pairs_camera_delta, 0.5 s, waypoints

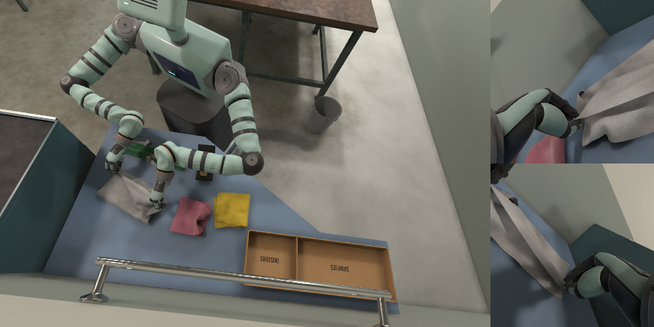R -509 26 874, -31 70 64, -40 52 -76, 0, tips 12 37 104, 18 48 106, 4 43 105. L -319 150 828, -13 65 75, 19 -73 66, 0, tips 13 -35 103, 17 -45 105, 4 -43 104. Base. Camera 875, 11 -43 -90

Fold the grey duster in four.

R: position x=+0 y=+0 z=+3 thumb thumb_x=+1 thumb_y=+4 thumb_z=-1 index index_x=+0 index_y=-6 index_z=-2 middle middle_x=+0 middle_y=+0 middle_z=+0 | L: position x=+3 y=+0 z=+1 rotation rx=-0.9 ry=-0.7 rz=-5.1 grip=+1 thumb thumb_x=+1 thumb_y=-9 thumb_z=-4 index index_x=-1 index_y=+8 index_z=-3 middle middle_x=+0 middle_y=+2 middle_z=-2 | base forward=+0 left=+0 turn_left=+0.0
